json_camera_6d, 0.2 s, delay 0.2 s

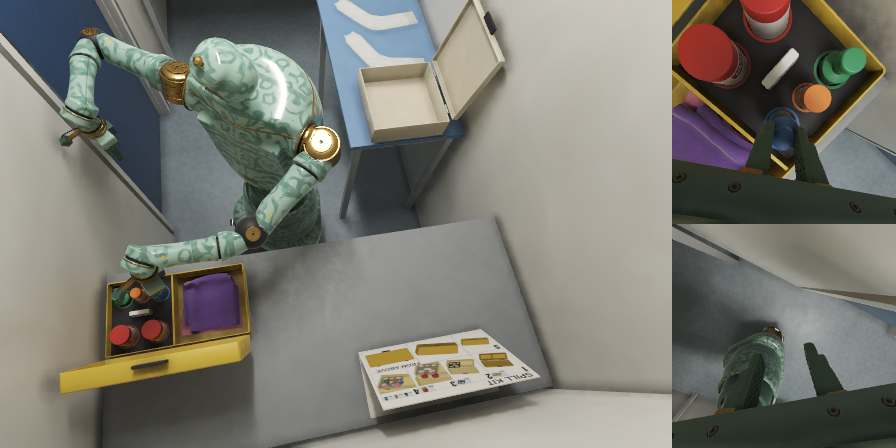R -723 -235 1267, -7 37 93, -75 -63 19, 46. L -554 197 1173, -24 50 83, -65 -72 25, 23. Base. Camera 1304, 7 -37 -93
{"right": {"position": [-0.723, -0.235, 1.267], "rotation": [-0.655, 0.683, -0.323, -0.752, -0.630, 0.193], "gripper": 0.046}, "left": {"position": [-0.554, 0.197, 1.173], "rotation": [-0.725, 0.477, -0.497, -0.646, -0.722, 0.249], "gripper": 0.023}, "base": [0.000, 0.000, 0.000]}

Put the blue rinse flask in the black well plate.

{"right": {"position": [-0.723, -0.235, 1.267], "rotation": [-0.655, 0.683, -0.323, -0.752, -0.630, 0.193], "gripper": 0.046}, "left": {"position": [-0.555, 0.200, 1.183], "rotation": [-0.724, 0.477, -0.498, -0.646, -0.722, 0.248], "gripper": 0.000}, "base": [0.000, 0.000, 0.000]}
